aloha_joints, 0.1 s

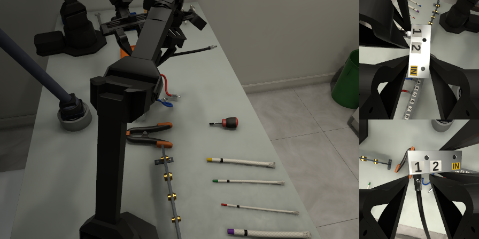R joints 55 30 46 15 117 52, 272 -77 241, -33 -6 -94, -16 99 0, 35. L joints 67 7 90 15 39 160, 236 -38 235, 12 -70 -71, -98 -18 1, 30. Camera 151 -651 672, 20 62 -76, 95 -32 0
[1.177, 0.131, 1.569, 0.255, 0.683, 2.795, 0.45, 0.968, 0.520, 0.799, 0.270, 2.049, 0.905, 0.53]

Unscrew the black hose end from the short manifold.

[1.177, 0.131, 1.569, 0.255, 0.683, 2.795, 0.39, 0.962, 0.530, 0.781, 0.270, 2.064, 0.890, 0.30]
